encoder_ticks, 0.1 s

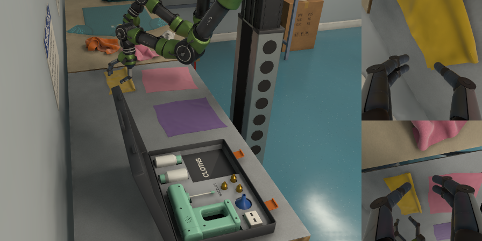R joints 35 -4 126 20 -87 152, 410 -409 153, -2 0 -100, -100 3 2, 42, tips 0 -30 146, 12 29 146, -12 29 146. L joints -46 26 72 -4 -107 16, 525 -173 72, 52 -17 -84, -71 46 -53, 50, tips 0 34 145, 12 -33 147, -12 -33 147. Torso joints 668. Base. Camera 563 1454 884, -18 -81 -56, -98 22 0
2448,1997,3479,2277,1054,3777,42,0,-30,146,12,29,146,-12,29,146,1529,2341,2870,2000,831,2232,50,0,34,145,12,-33,147,-12,-33,147,668,0,0,2048

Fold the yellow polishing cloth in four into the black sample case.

2448,1997,3479,2277,1054,3777,42,0,-30,146,12,29,146,-12,29,146,1530,2350,2858,2066,845,2373,50,0,34,145,12,-34,146,-12,-33,147,668,0,0,2048
